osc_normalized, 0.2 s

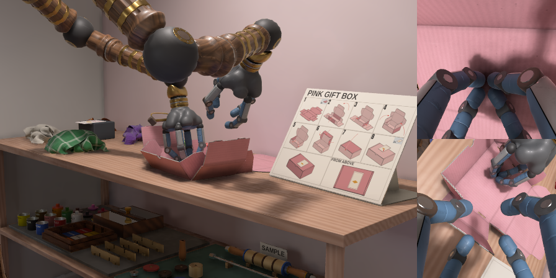R 610 -185 203, -1 64 -77, 100 1 0, 60, tips 0 -40 179, 40 0 179, 0 40 178, -40 0 179. L 619 27 23, 1 -25 -97, -72 67 -18, 12, tips 0 16 178, 16 0 179, 0 -16 179, -16 0 178. Base. Camera -323 -1514 373, 55 82 -15, 83 -55 0

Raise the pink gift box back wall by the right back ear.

[-0.002, 0.003, 0.000, -0.004, -0.004, 0.011, 0.39, 0.000, 0.000, 0.000, 0.000, 0.000, 0.000, 0.000, 0.000, 0.000, 0.000, 0.000, 0.000, 0.000, 0.000, 0.000, 0.000, 0.000, 0.000, 0.70, 0.000, 0.000, 0.000, 0.000, 0.000, 0.000, 0.000, 0.000, 0.000, 0.006, -0.001, -0.001, 0.000, 0.000, 0.000]
